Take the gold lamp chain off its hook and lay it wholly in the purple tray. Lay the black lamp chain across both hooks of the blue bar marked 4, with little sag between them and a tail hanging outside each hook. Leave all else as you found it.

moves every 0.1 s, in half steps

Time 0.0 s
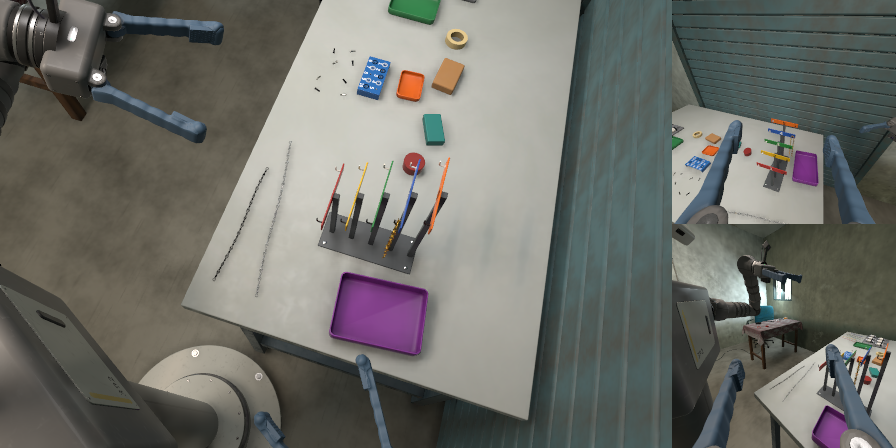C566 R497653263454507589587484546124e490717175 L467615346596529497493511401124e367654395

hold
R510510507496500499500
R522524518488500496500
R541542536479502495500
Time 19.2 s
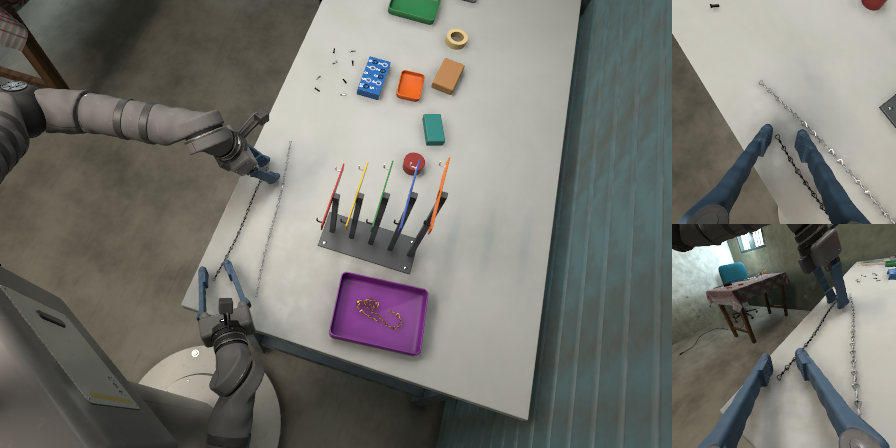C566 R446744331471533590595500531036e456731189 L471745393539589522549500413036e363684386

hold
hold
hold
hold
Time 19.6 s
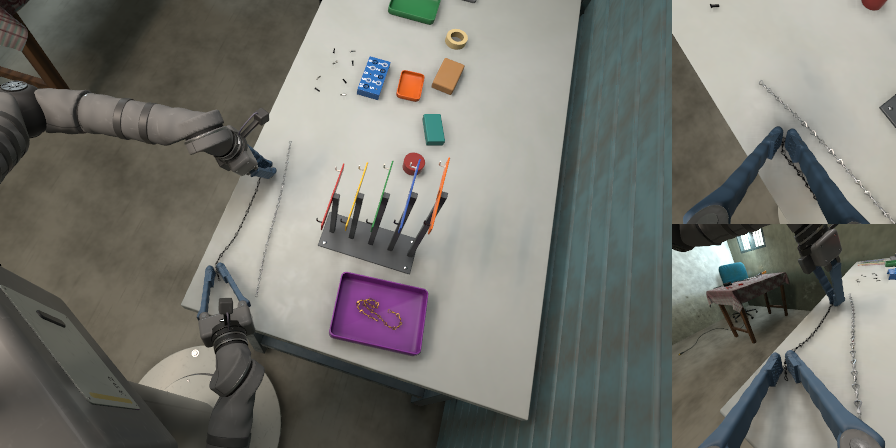C566 R446744331471533590595500531006e456731189 L471745393539589522549500413005e363684386

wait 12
R502478501500498500500 L501476498500502500500
R504452501497494500500 L503450495
R512416501494486501500 L509414494502506497500
R519394501493480503500 L517392493502508494500
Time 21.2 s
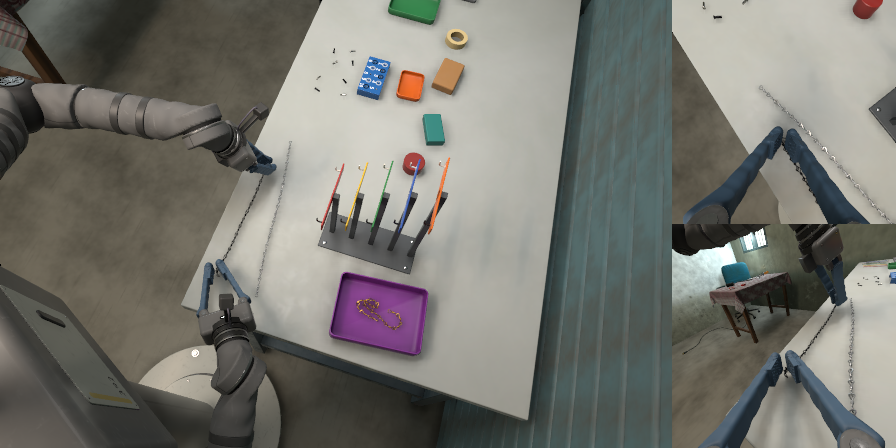C566 R446737331468534589594501534006e459731192 L472738393540589522548500412005e363681388

R529380501490478503500 L525378493503510492500
R536376498489478502500 L534374490504510491500
R544376497487478501500 L542374488504510491500
R551378494486480500500e642470598 L551376487504510488500
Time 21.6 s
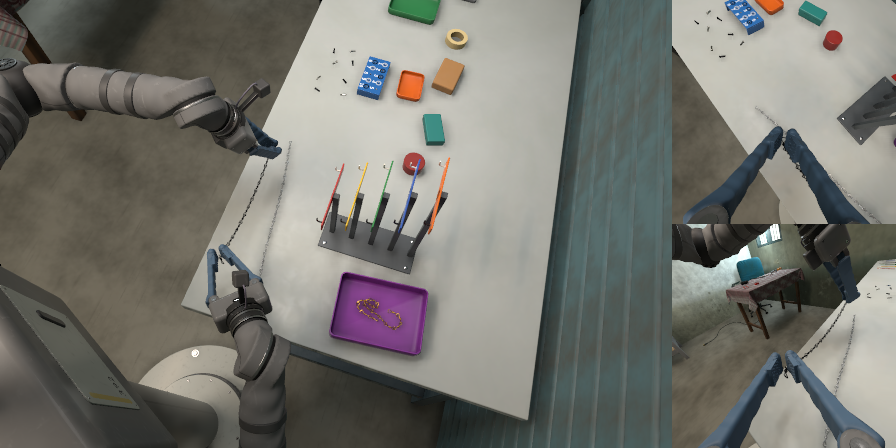C566 R452716331457538582589504545006e480731204 L477717391546586522543500409005e366673391

R559382493484482498500e639458598 L560378488505510486500
R565384492484486498500 L565384487503510485500
R573390490485492497500 L572388488503510485500
R579394489485496497500 L578392487503510485500
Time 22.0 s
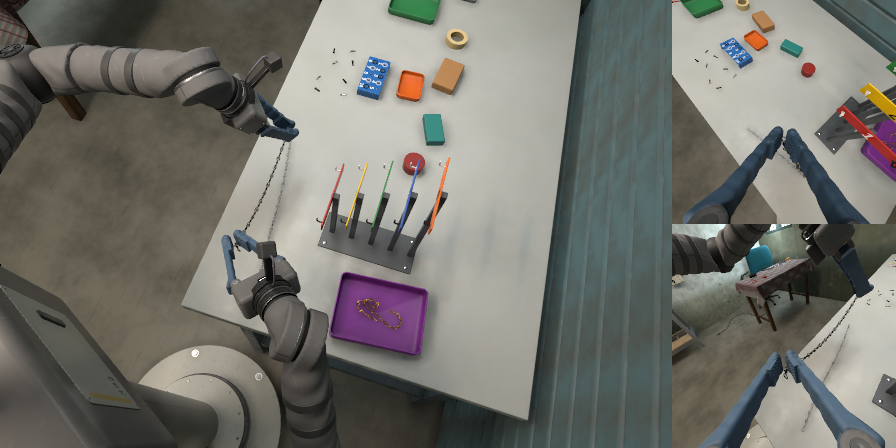C566 R463696330451546574585508552006e503723220 L488697389553582520537499407005e374666393

R587400488486500495500 L586398485504510483500
R594406488487504494500 L593404483504510483500
R601412486487510494500e587416530 L600410483503508485500
R606418485489516492500e579416517 L605416484503508485500
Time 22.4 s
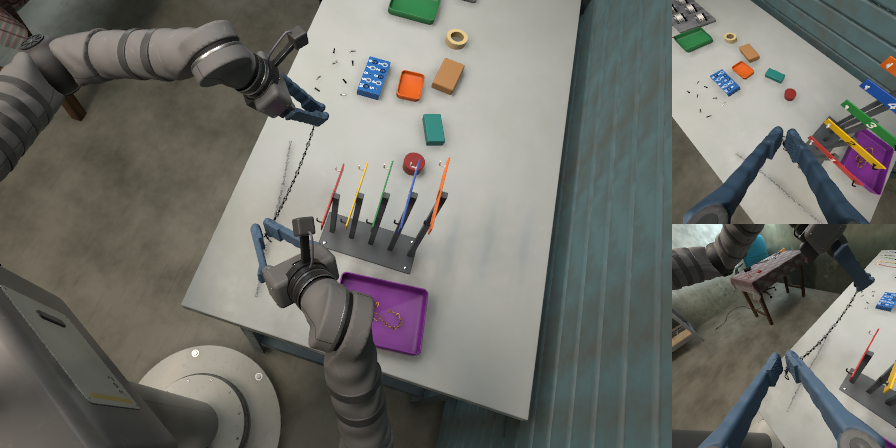C566 R479680328454554571587509549006e521708228 L503681386561577519532498405005e387661393

R614428485489520492500e569418502 L610424483502508487500
R619436484490526490500e564420489 L614434480502508487500
R625446483491530489500e555426478 L620444480502506487500
R628456482491534489500e548434467 L623454479501506488500
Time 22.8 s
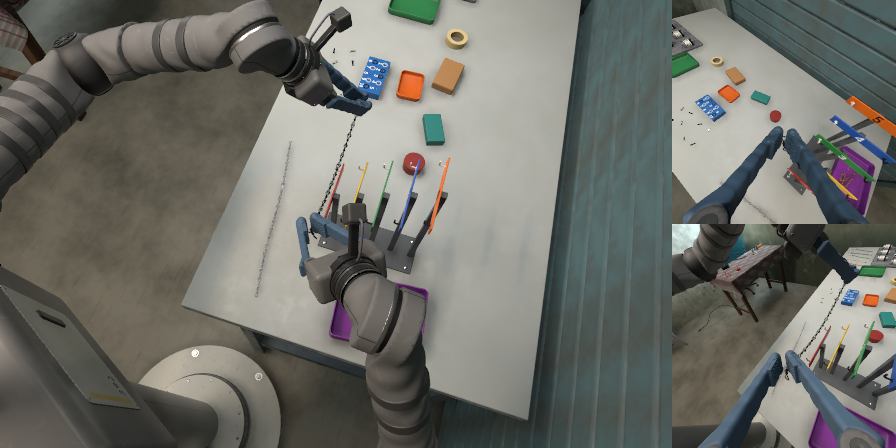C566 R498669325467561572593507537006e532695227 L522669383567572516527497404005e404656389

R630470482493534490500e536444459 L624468480500506490500e596476458
R625482483494534491500e527458455 L622482481501506491500e590470456
R612496484497530490500e516474457 L609496481500504493500
R592506487499526492500 L589506485501504496500
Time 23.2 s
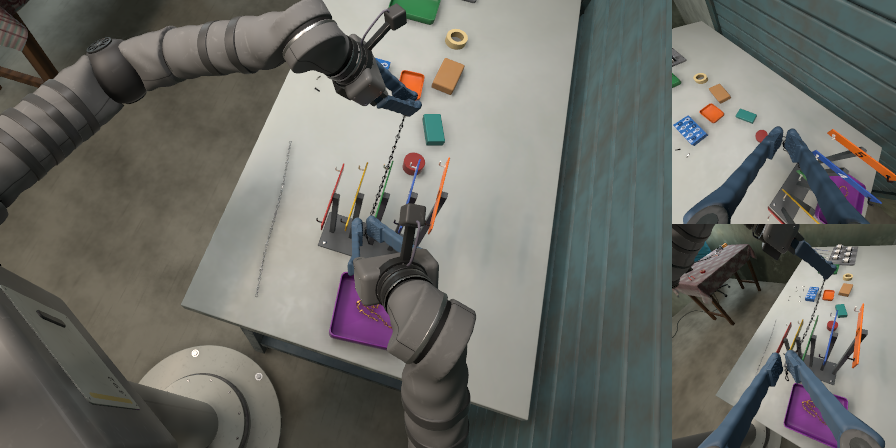C566 R519665322484565575598503518006e537687220 L543664380571569514523495403005e420651381

R569512490499518492500 L564512489
R546514494499512494500 L542514493501502498500
R527510497500506497500 L522512496
hold
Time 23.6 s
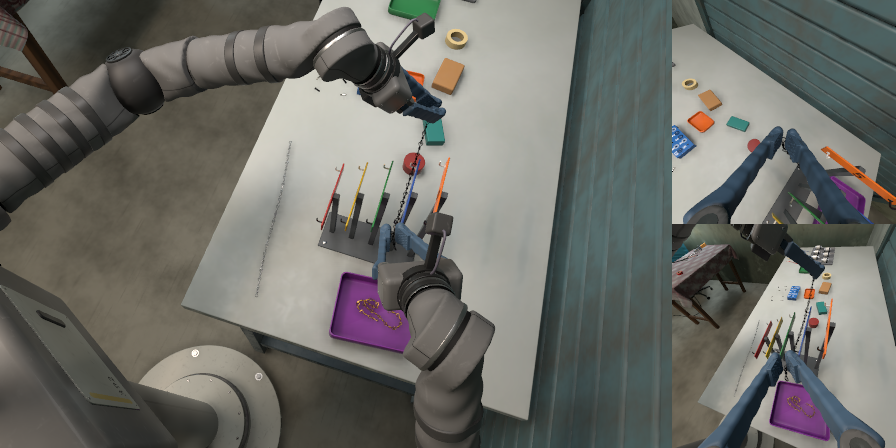C566 R529667321493566575600500510006e538686216 L552666378572568513522495403005e427651376

hold
hold
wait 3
L500500500499500502500
hold
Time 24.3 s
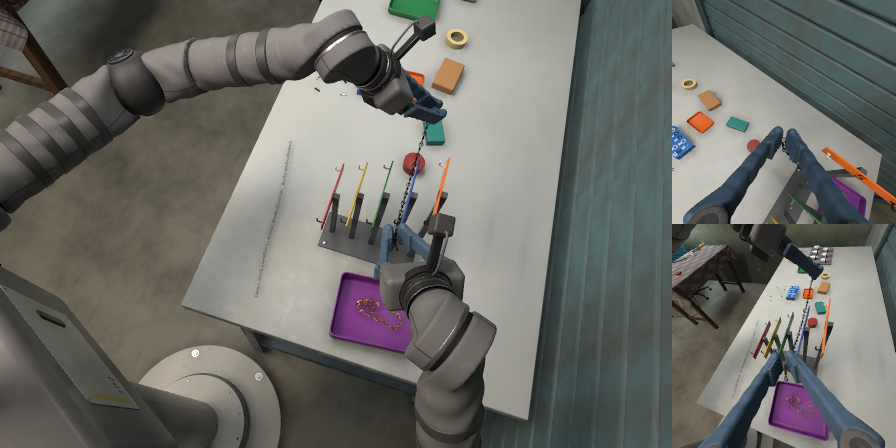C566 R530667321493566575600499509006e538686216 L552667378572568513522495403005e427651376

hold
hold
hold
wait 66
R500516497 L500516503
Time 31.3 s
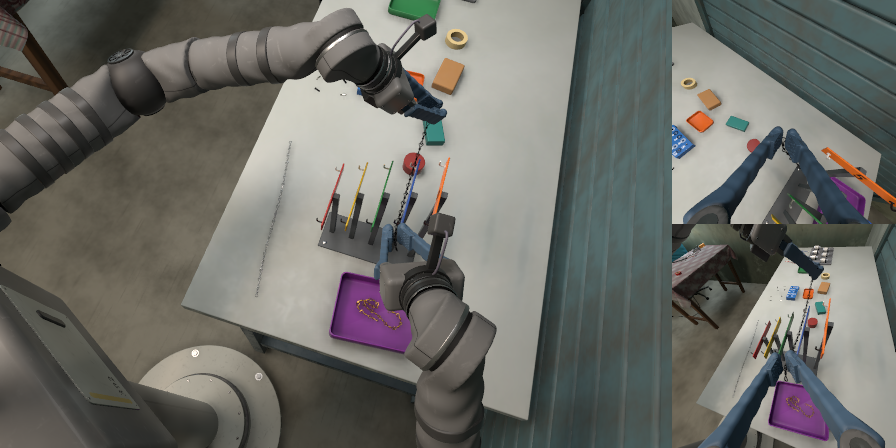C566 R530667321493566575600499509006e538686216 L552667378571569512522495403005e428651376

R499532494 L502532504
R499544492 L501546506
R499550492 L501548506
R500550493e475538477 L501552506
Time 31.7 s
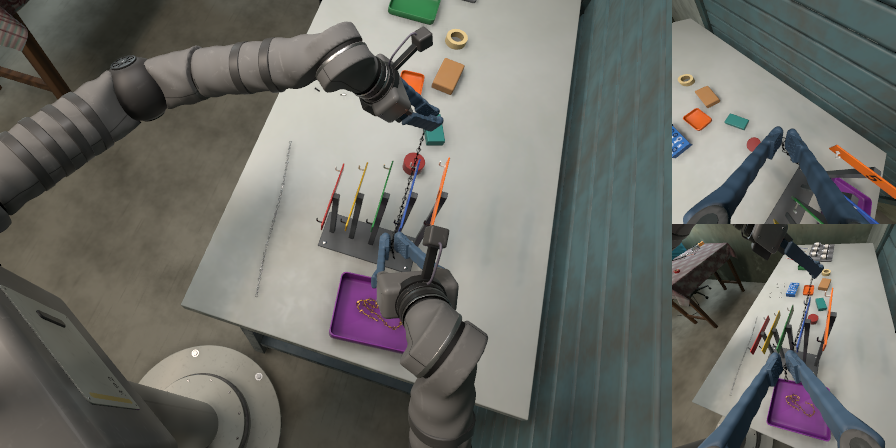C566 R529674319493565575600500509006e535690212 L552674379571569512522495403005e427654376

R499552494 L501554506500502500500
R500550500503500500500 L498560499500504500500
R501550506504500501500 L496562492498506499500
R505548513507500500500 L494562481497506500500
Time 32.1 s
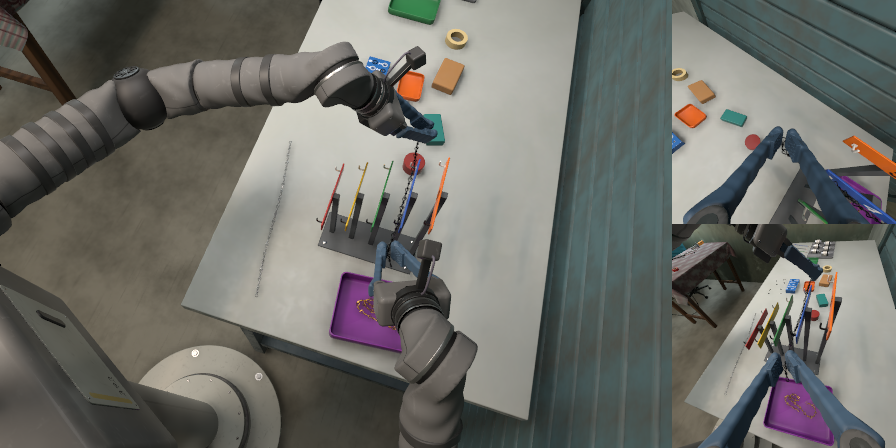C566 R529683319493564576600500510006e530697209 L552684379572569511520495402005e425661376

R506544519 L493560475
R506534519504502501500 L492546473499504502500
R504524515504502501500 L493532478500504500525
R503514510
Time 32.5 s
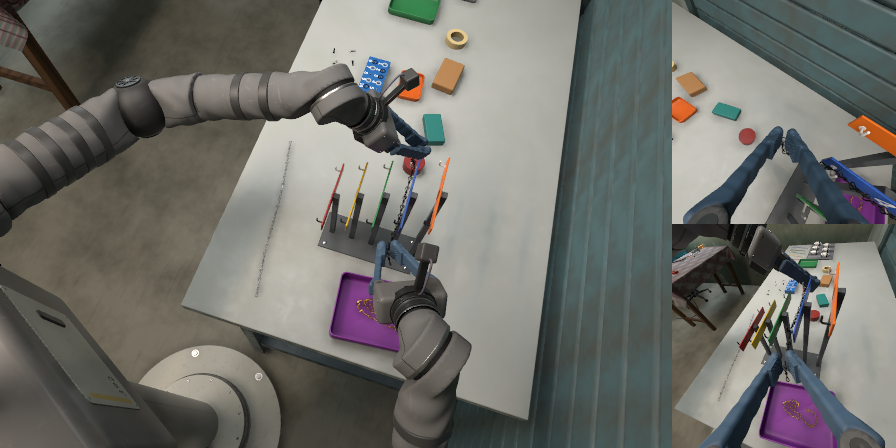C566 R530688322493562578600500509006e527702208 L551692375572569508517494402005e424666376

L497508493
R502502501
hold
L500500500
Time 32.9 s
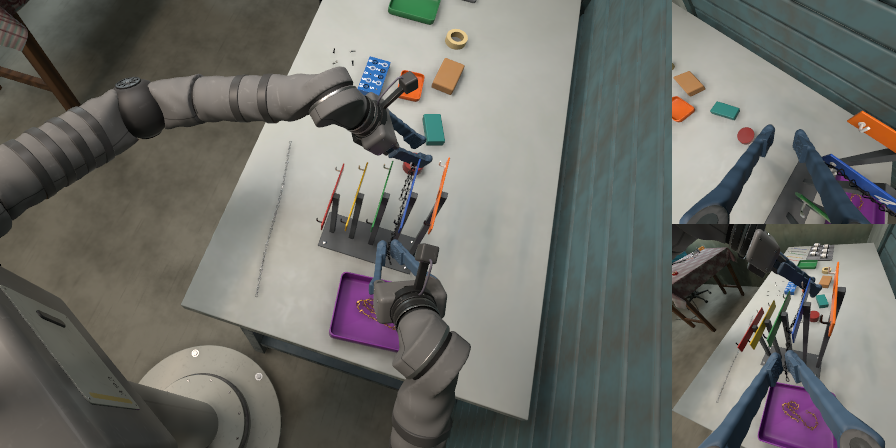C566 R531689323493561579600500509006e526703208 L551692374572569508517494402030e423667376

R500502500
R501506506
R502510511503500500500 L499498502
R502514514504500501500 L492490514
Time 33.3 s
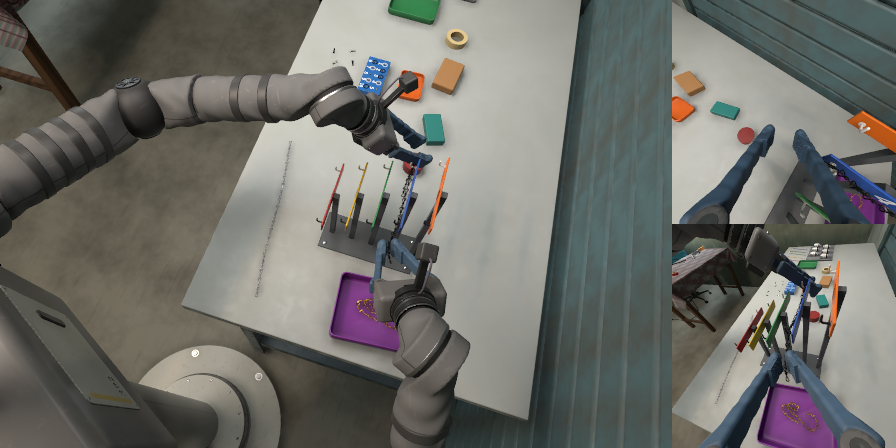C566 R531690324493561579600500509006e525703209 L551692374572569508517494402030e423667376

R504516515504500501500 L480478528
R505516513504500501500 L465456536
R505518513504500501500 L453440538
R504520512504500501500 L450434529
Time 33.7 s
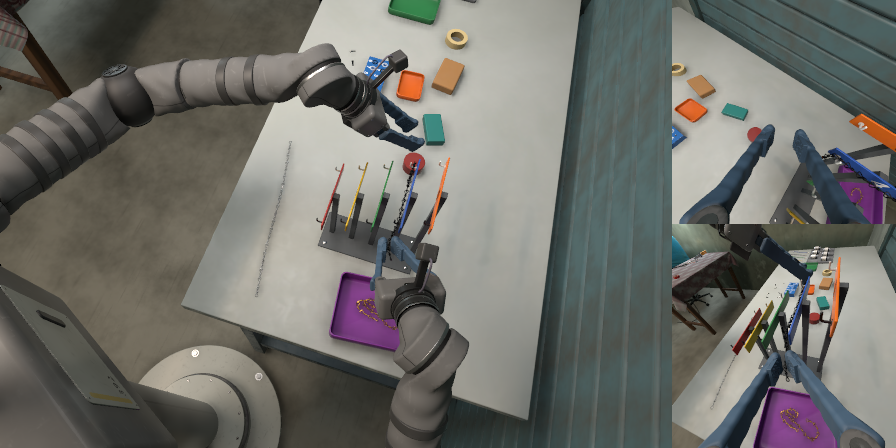C566 R532693326493559581600500509006e523706209 L545685380572569508517494402030e419664380

R502520511504500501500e479522505 L455442519
R503518510 L467458511
R503514507503500500500 L479474505
R502510504 L490486500
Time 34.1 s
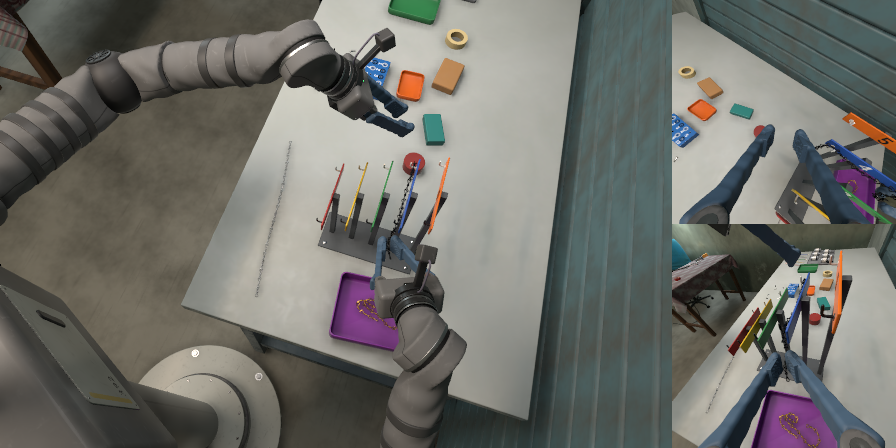C566 R532696328492557582600500509006e520709210 L539678382572569508517494402030e414660384

hold
hold
hold
hold
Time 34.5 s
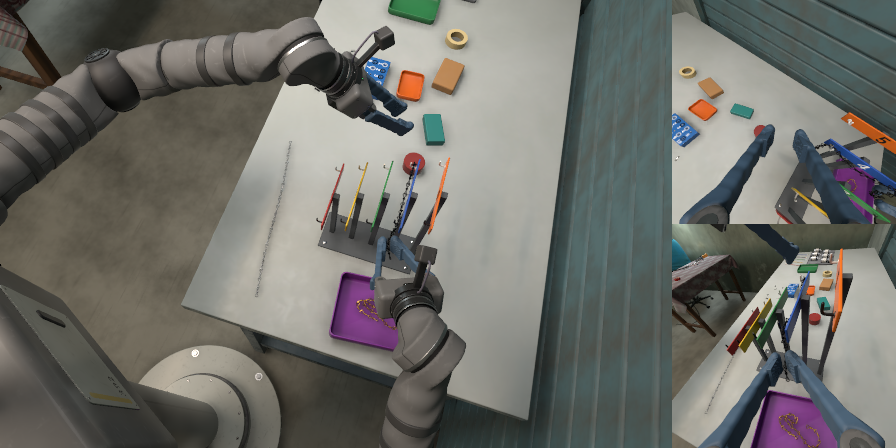C566 R532696328493557582600500509006e520709210 L539677382572569508517494402030e414659384

hold
hold
hold
hold
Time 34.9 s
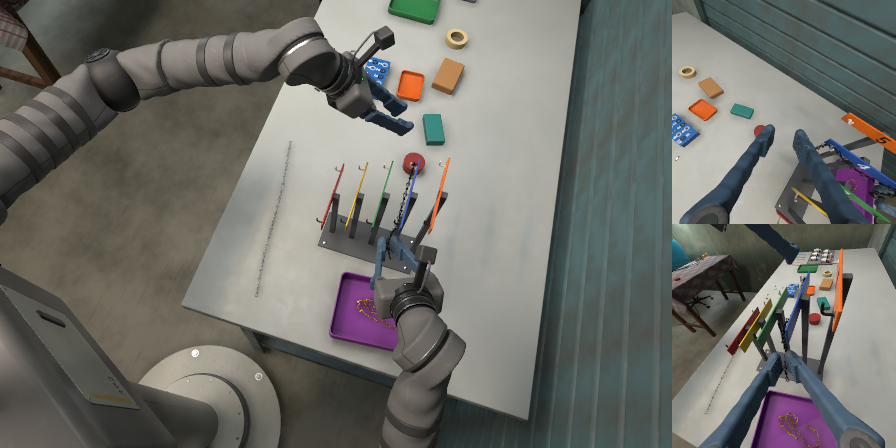C566 R532696328493557582600500509006e520709210 L539677382572569508517494402030e414659384

hold
hold
hold
hold
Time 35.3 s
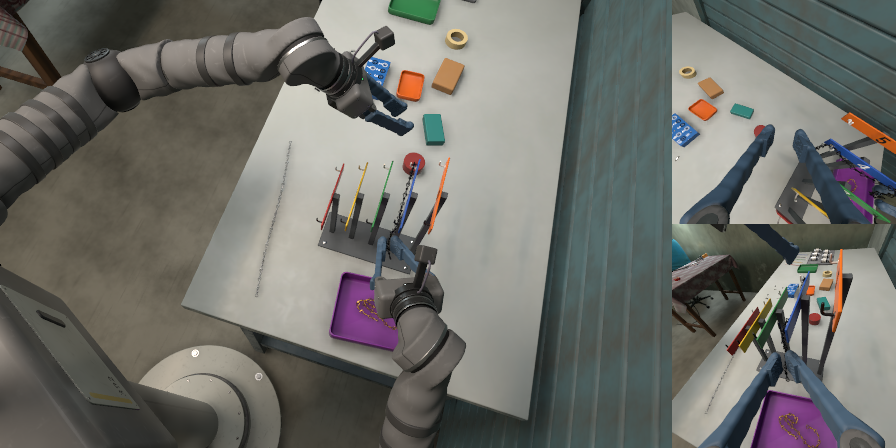C566 R532696328493557582600500509006e520709210 L539677382572569508517494402030e414659384

hold
hold
hold
hold
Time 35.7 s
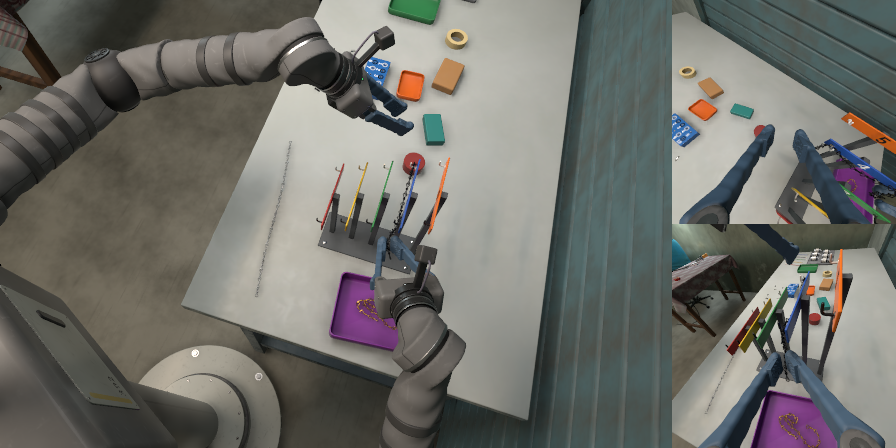C566 R532696328493557582600500509006e520709210 L539677382572569508517494402030e414659384

hold
hold
hold
hold
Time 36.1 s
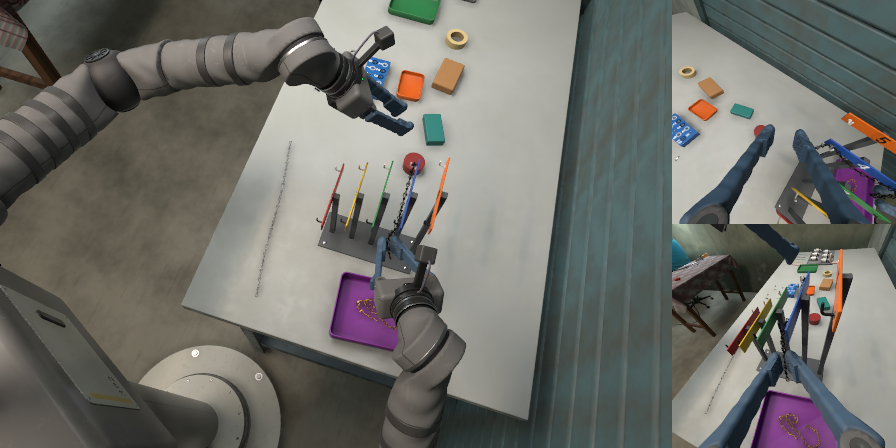C566 R532696328493557582600500509006e520709210 L539677382572569508517494402030e414659384

hold
hold
hold
hold
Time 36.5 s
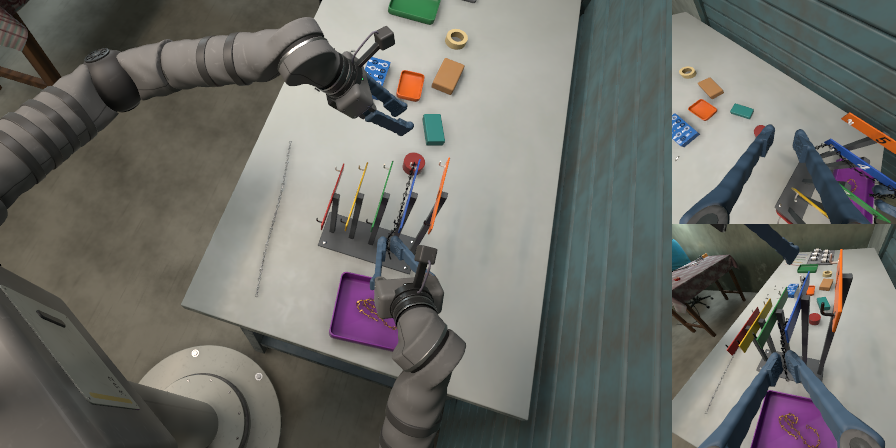C566 R532696328493557582600500509006e520709210 L539677382572569508517494402030e414659384

hold
hold
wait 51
R500500500500500500524
hold
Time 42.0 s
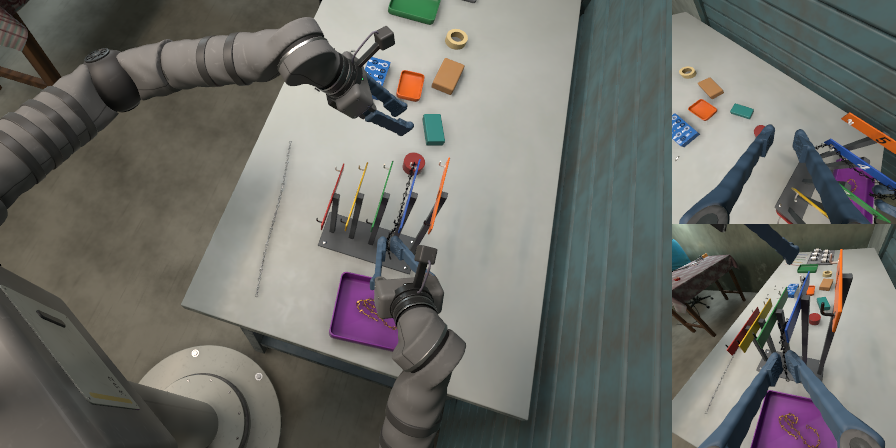C566 R532696328493557582600500509006e520709210 L539677382572569508517494402030e414659384

hold
hold
hold
hold
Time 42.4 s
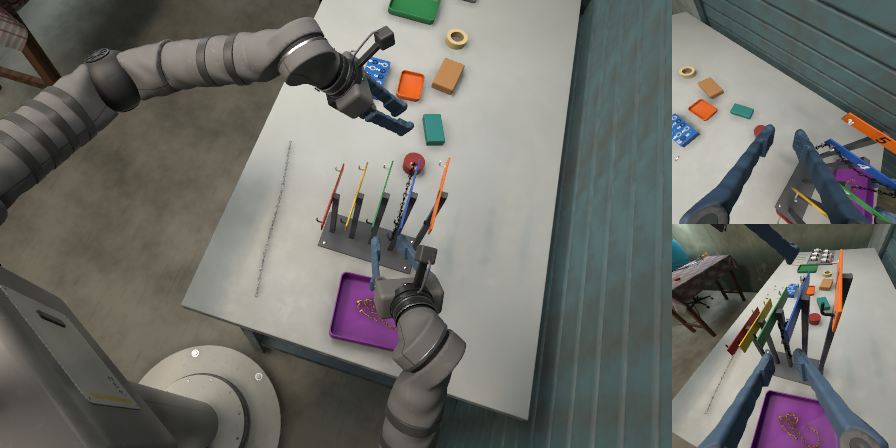C566 R532696328493557582600500509030e520709210 L539677382572569508517494402030e414659384

R499498494
R496494478
R495484455
R493472431
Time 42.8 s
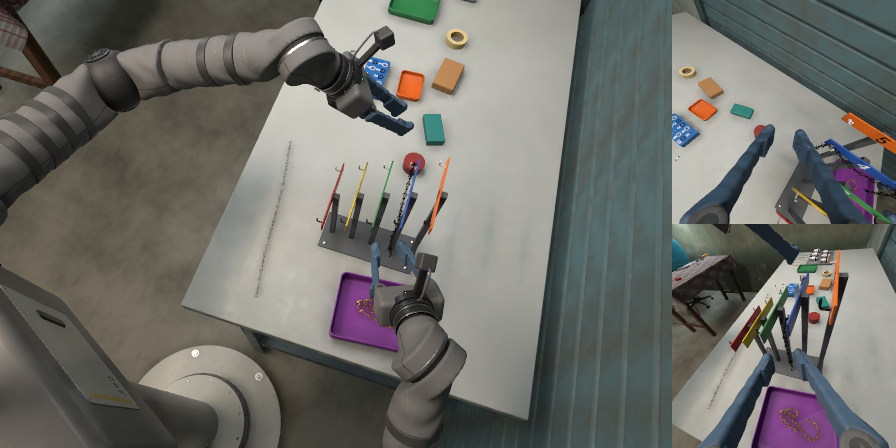C566 R531695323493557582600500509030e520709207 L539677382572569508517494402030e414659384

R492460418
R492450414e502480435
R495446421
R496450433
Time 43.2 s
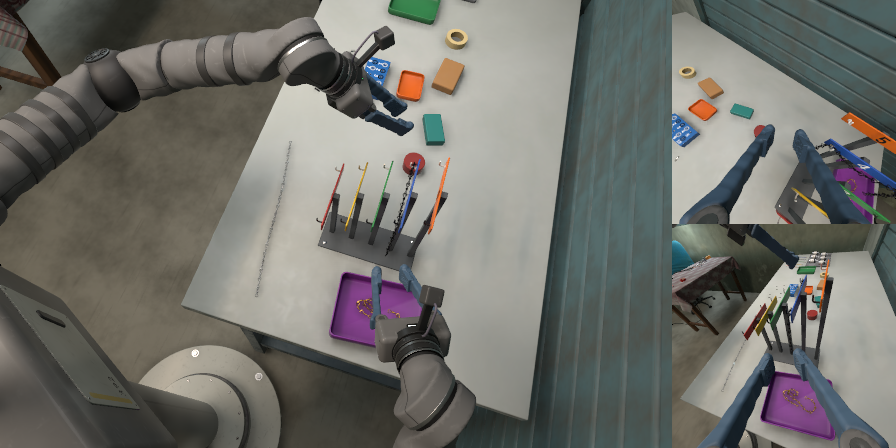C566 R530686309493557582600500509030e520705196 L539677382572569508517494402030e414659384

R497458452
R499470467
R501482481
R501492491
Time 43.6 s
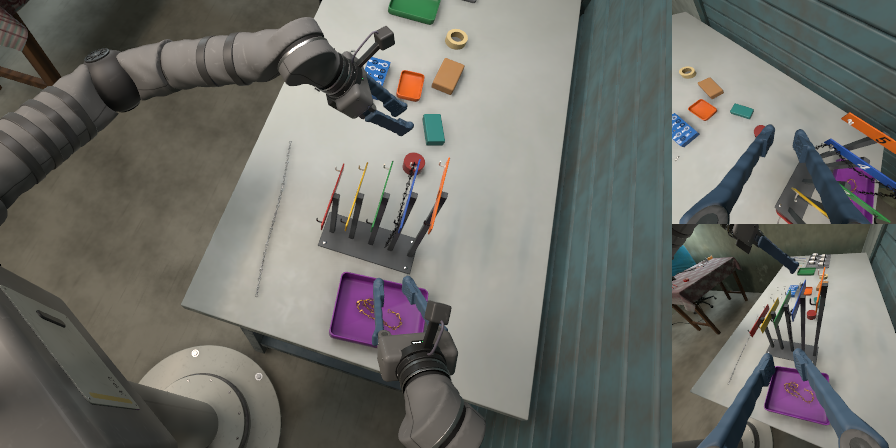C566 R530681304493557582600500509030e522702191 L539677382572569508517494402030e414659384

hold
hold
hold
hold
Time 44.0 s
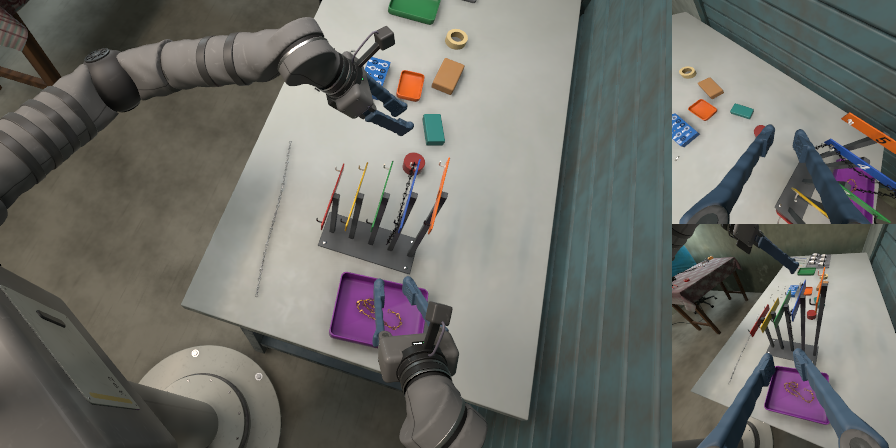C566 R530681303493557582600500509030e522702191 L539677382572569508517494402030e414659384

hold
hold
hold
hold
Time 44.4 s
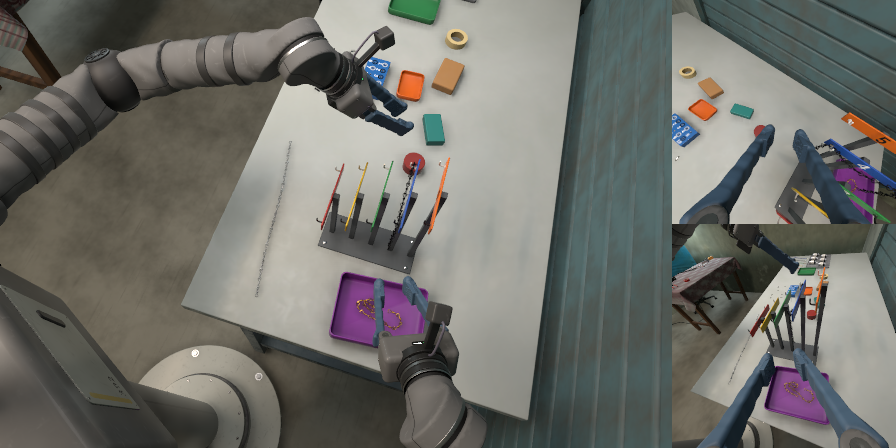C566 R530681303493557582600500509030e522702191 L539677382572569508517494402030e414659384

hold
hold
hold
hold
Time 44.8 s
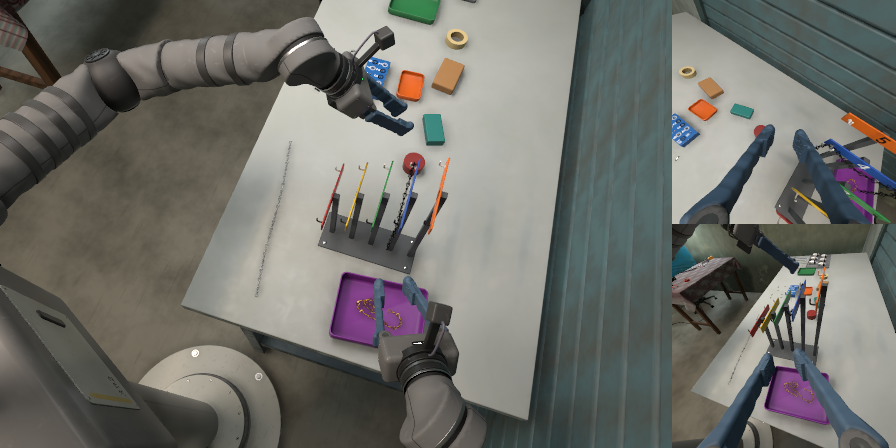C566 R530681303493557582600500509030e522702191 L539677382572569508517494402030e414659384

hold
hold
hold
hold
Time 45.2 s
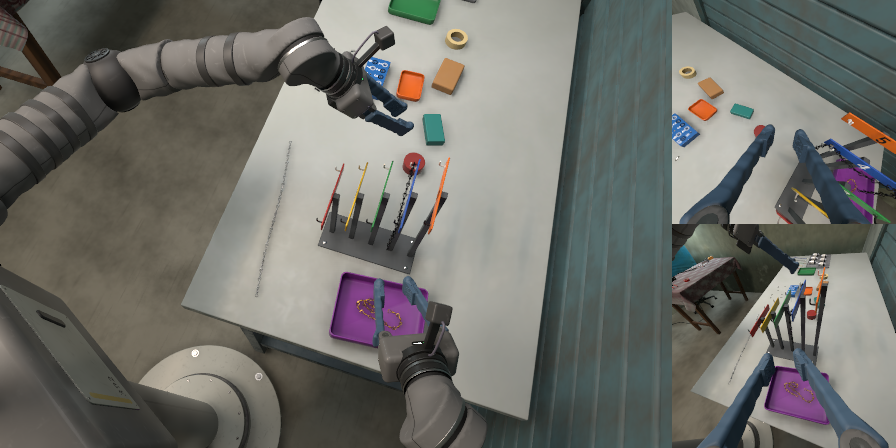C566 R530681303493557582600500509030e522702191 L539677382572569508517494402030e414659384

hold
hold
hold
hold
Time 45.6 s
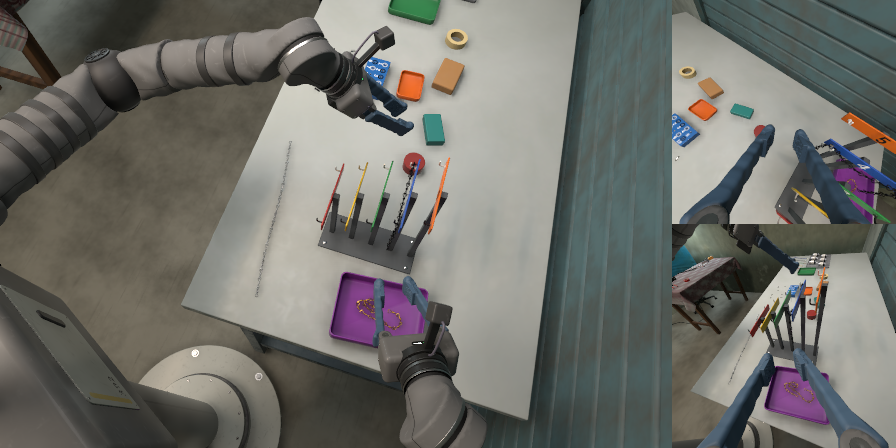C566 R530681303493557582600500509030e522702191 L539677382572569508517494402030e414659384

done
